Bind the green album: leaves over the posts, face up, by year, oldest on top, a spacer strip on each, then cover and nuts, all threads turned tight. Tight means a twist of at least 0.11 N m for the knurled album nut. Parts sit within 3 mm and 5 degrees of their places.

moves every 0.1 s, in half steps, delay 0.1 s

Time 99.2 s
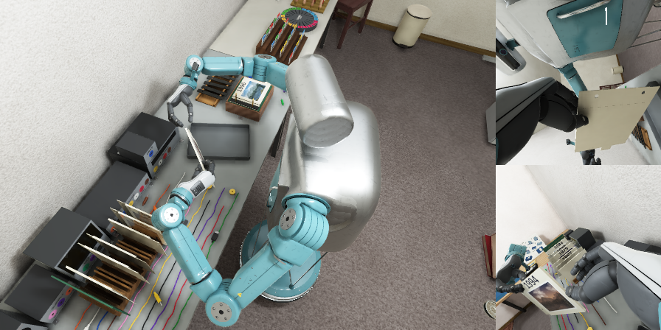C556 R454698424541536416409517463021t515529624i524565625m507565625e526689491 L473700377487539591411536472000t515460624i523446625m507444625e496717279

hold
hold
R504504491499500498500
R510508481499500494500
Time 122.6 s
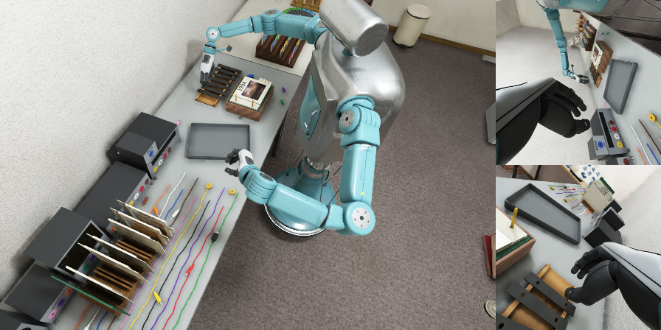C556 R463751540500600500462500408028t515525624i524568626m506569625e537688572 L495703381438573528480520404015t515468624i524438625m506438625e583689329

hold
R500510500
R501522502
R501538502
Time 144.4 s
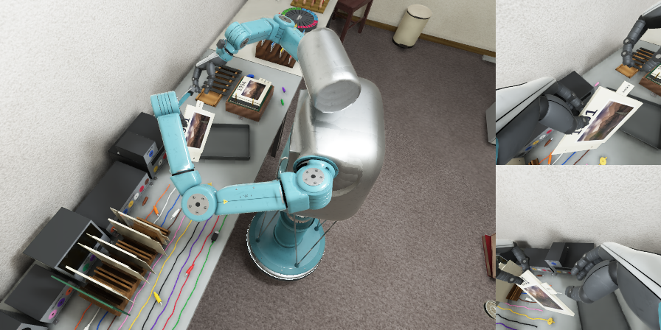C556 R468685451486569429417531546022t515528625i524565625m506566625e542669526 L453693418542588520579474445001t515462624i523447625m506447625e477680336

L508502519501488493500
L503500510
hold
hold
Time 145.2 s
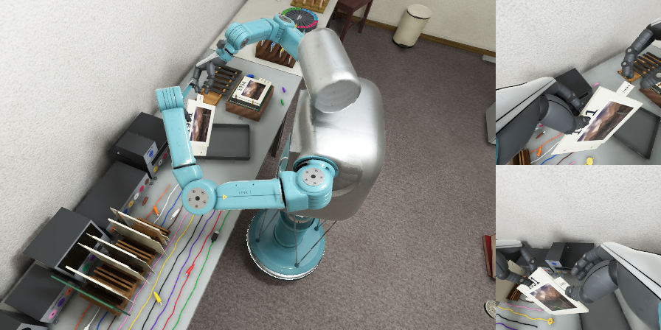C556 R468686451486568428417531546022t515528625i524565625m506566625e542669526 L455694423546586524583469453001t515462624i523447625m506447625e477680340

R510542481494502501500
R506540477496502500500
R500534475497502499500
R498524479
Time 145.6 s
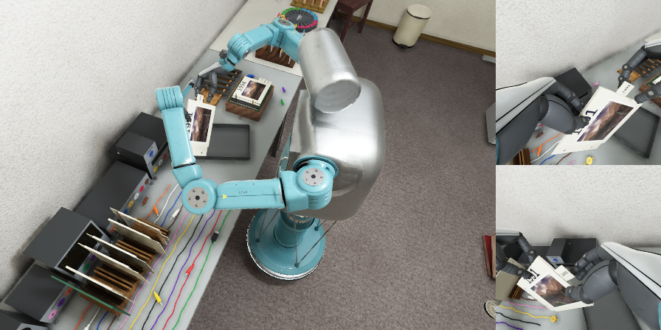C556 R469694447484566426418533547022t515528625i524565625m506566625e543673526 L455694423546585524583469453001t515462624i523447625m506447625e477680340

R499514485
R501506493
hold
R500500500
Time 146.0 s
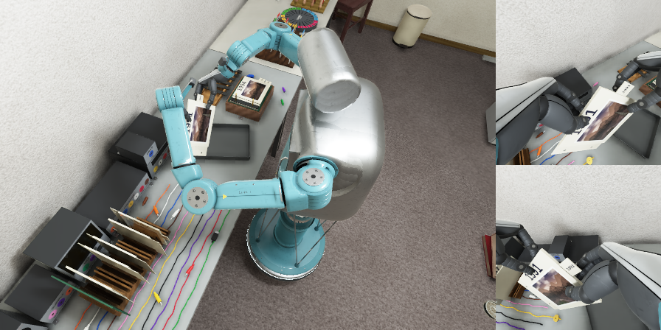C556 R469697444484565426418533547022t515528625i524565625m506566625e540675524 L455694423546585524583469453001t515462624i523447625m506447625e477680340

Rt500503500i500498500m500497500
Rt500506500i500495500m500495500
hold
Rt500505500i500495500m500495500
Rt500505500i500495500m500495500
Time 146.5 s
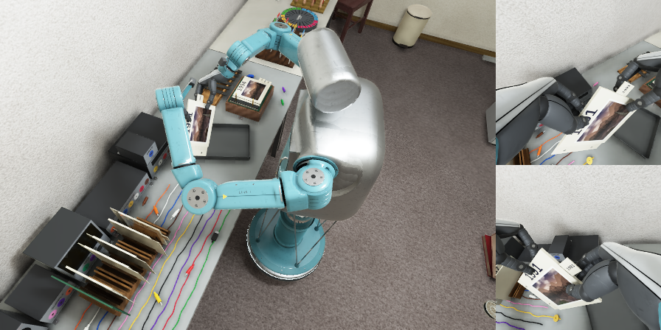C556 R469697444484565426418533547014t515532625i524562625m506562625e540675524 L455694423546585524583469453001t515462624i523447625m506447625e477680340

Rt500505500i500495500m500495500
Rt500505500i500495500m500495500
Rt500505500i500495500m500495500
Rt500500499i500494500m500499500
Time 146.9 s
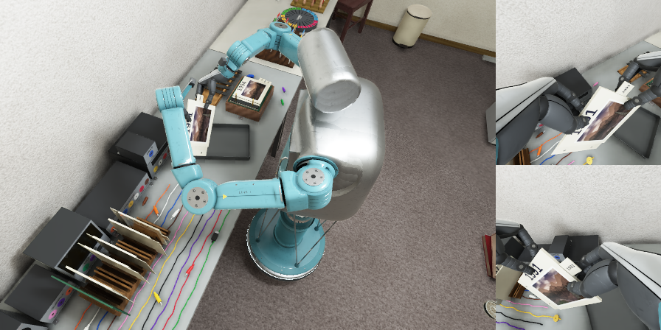C556 R469697444484565426418533547004t515537625i524556626m506556625e540675524 L455694423546585524583469453001t515462624i523447625m506447625e477680340

Rt500507497i499497498m500498498
Rt501514495i499495497m499495497
Rt502520493i498494496m499493496
Rt502518494
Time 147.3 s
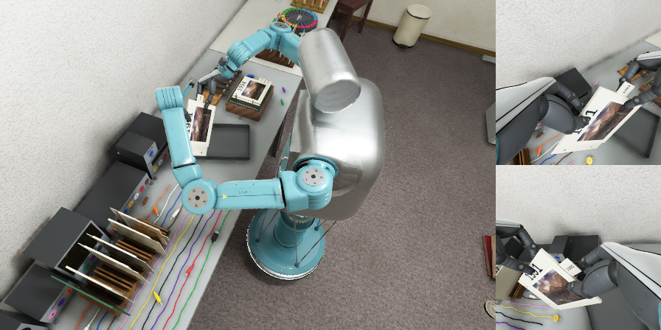C556 R469697444484565426418533547001t515538624i524555625m506555625e540675524 L455694423546585524583469453001t515462624i523447625m506447625e477680340

Rt502516494i498492497
Rm500492496
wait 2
Lt500492498i500504499m500504498
Lt501500500i500500501m500501500
Lt500501500i500499500m500499500
Lt500501500i499498500m500498500
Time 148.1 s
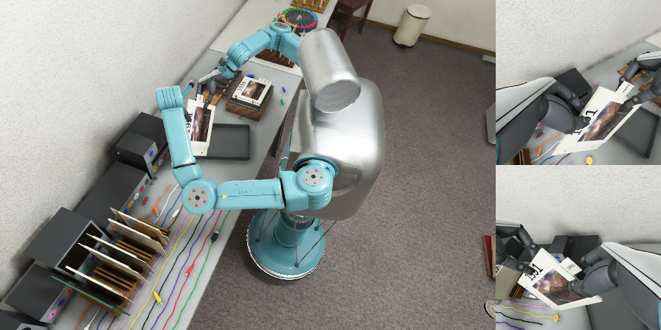C556 R469697444484565426418533547000t515540624i524555625m507555625e540675524 L455694423546585524583469453002t515464624i524446626m506446625e477680340

Lt500501499i500497499m500497499
Lt500502500i500497500m500497500
Lt500507500i500491500m500491500
Lt500506501
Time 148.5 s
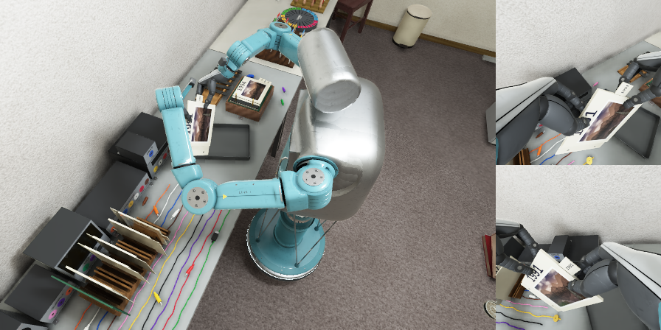C556 R469697444484565426418533547000t515540624i524555625m507555625e540675524 L455693423546585524583469453007t515465624i524443626m506443625e477680340

Lt500504500
hold
hold
hold
hold
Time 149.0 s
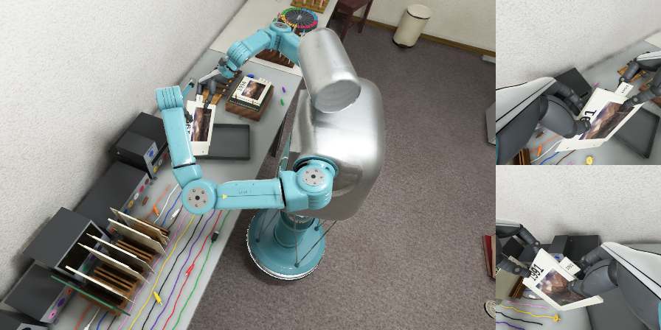C556 R469697444484565426418533547000t516540624i524555625m507555625e540675524 L455693423546585524583469453019t515470624i523435626m506436625e477680340

hold
L496496497
L493486495
R499502503497500499500 L486472491
R502506508495502496500 L481462490
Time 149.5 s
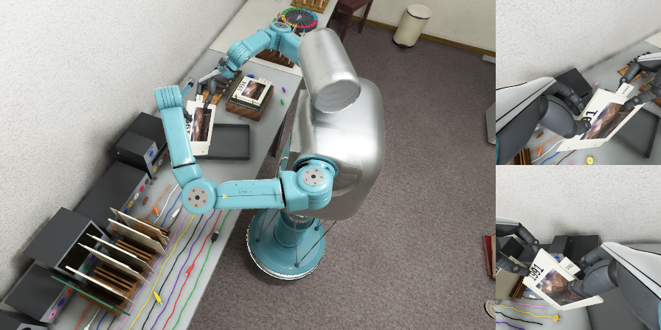C556 R469697444484565426418533547000t516540624i524555625m507555625e540675524 L455692422546585524583469453019t515470624i523435626m506436625e477679340

R505512518493504490500 L482466487501502502500t500499500i500502499
R508518527487506484500 L491484487501504506500t500494499i500505499m500503499
R511524537481508478500 L498500483501510511500t500499500i500502500m500501500
R513530545477508474500 L500506475501516515500t500494498i500503499m500503499
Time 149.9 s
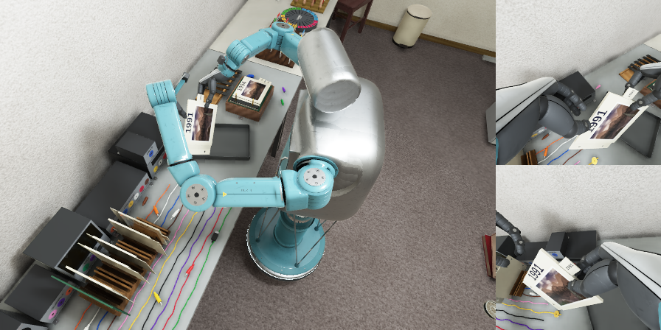C556 R470699447486562423422541547000t516539624i524555625m507555625e544676526 L451686420545586524582470452017t515469624i523437625m506436625e477676340

R514534547476508472500 L502508465502520521500t500501501i500499501m500501501
R514534547476510472500m499493497 L502510458503524526500t500498500i500502500m500501500
R514534547476510472500 L502510453501528527500t500494499i500503499m500503499
R515534549476510472500 L501510452501528527500t500502500i501500500m500500501e512512443
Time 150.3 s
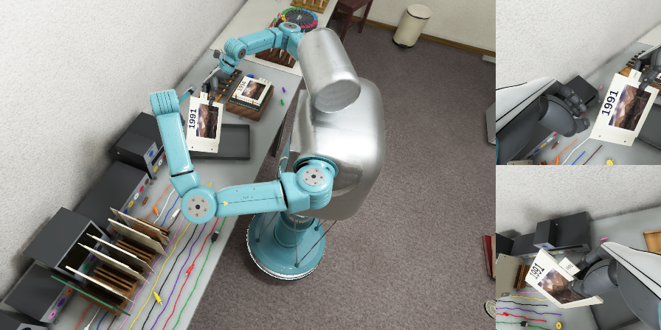C556 R473706456492550414435563542000t516539624i524555625m507555625e552678530 L451688413534592520578484440013t515467624i523439626m506438625e478679331

R515534549476510472500 L502512453502528529500m500499501
R517534548476510472500 L504512452502528529500i500497501
R517534548476510472500 L501512452502528529500
R517534548476508472500 L501512452502528529500
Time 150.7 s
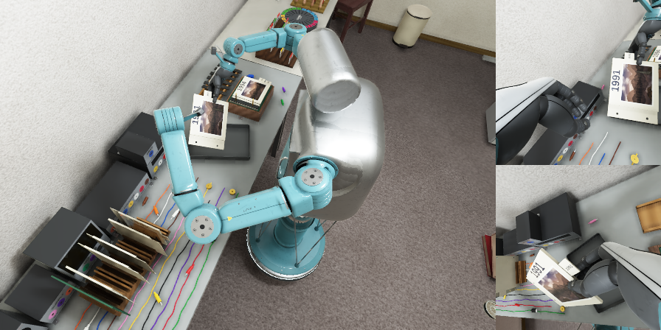C556 R477713466494535406453582533000t516539624i524555625m507555625e559680531 L451691402518597515566500425014t515467624i524439625m506438626e481682319

R514534547476508472500 L501512452504528528500
R516534546476510472500 L503512451503528526500
R516536546478510471500e507504501 L503512451501528527500
R519536547478510471500 L501512452502528529500
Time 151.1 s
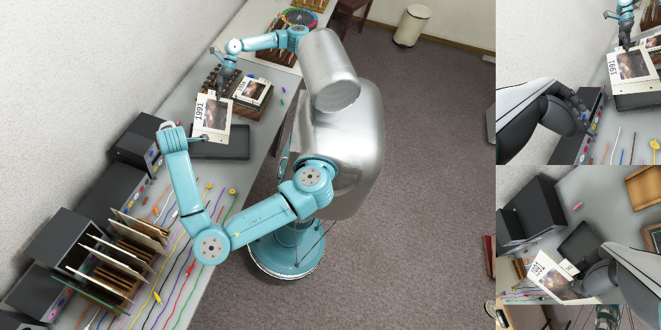C556 R480719476493518402473594520001t516539624i524555625m507555625e563682532 L451693392500599515547514413015t515468624i523438626m506438626e487686307

R515532544477508474500 L501512452502528529500
R514528538479508477500 L503514451502528529500
R511522528483506482500 L503514451502528529500
R508516519491504487500 L502514449504528528500
